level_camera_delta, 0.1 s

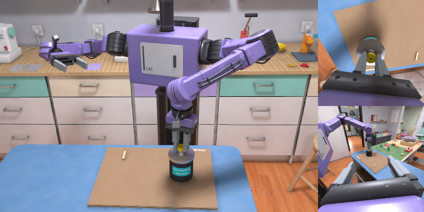R -369 478 1272, 72 12 -68, -66 -18 -73, 94. L 59 637 903, 0 100 -1, -90 0 43, 27. Camera 773, -1 47 88, 100 3 0

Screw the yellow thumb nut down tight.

R500500499500500500500 L500506500500579500473
